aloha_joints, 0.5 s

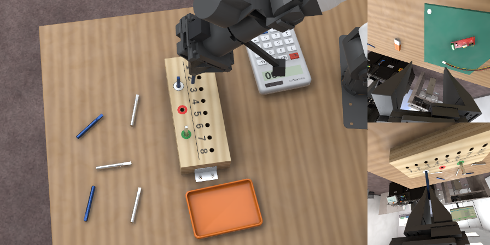R joints 10 -18 131 26 92 3, 373 -252 107, 66 7 -74, -10 99 0, 5. L joints -14 -7 114 51 73 -4, 349 325 116, 41 -19 -89, -6 97 -24, 75. Camera 367 244 1045, 2 -39 -92, -100 -5 0
[-0.244, -0.125, 1.989, 0.897, 1.280, -0.078, 1.00, 0.168, -0.320, 2.281, 0.450, 1.613, 0.052, 0.07]

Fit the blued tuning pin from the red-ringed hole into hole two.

[-0.244, -0.125, 1.989, 0.897, 1.280, -0.078, 1.00, 0.096, -0.361, 2.347, 0.433, 1.587, 0.026, 0.00]
